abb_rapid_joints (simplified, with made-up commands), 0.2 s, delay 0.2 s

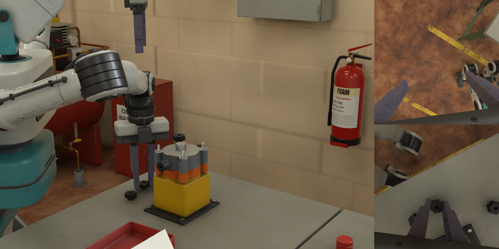R joints 112 17 -109 107 -73 73 -21, 380 -27 20, 0 0 -100, 96 27 0, 26. L joints 3 136 10 86 136 -102 5, 351 445 296, 0 0 -100, 0 -100 0, 128. Torso joints 229. Camera 484 -1299 572, 1 95 -30, 100 -1 -2
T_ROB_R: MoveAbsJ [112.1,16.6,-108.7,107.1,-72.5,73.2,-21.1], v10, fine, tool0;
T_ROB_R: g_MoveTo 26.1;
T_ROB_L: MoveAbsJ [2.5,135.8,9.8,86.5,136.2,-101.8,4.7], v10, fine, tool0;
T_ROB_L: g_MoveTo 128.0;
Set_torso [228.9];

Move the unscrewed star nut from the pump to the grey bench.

T_ROB_R: MoveAbsJ [111.6,16.5,-109.1,107.0,-73.1,72.8,-20.9], v10, fine, tool0;
T_ROB_R: g_MoveTo 42.1;
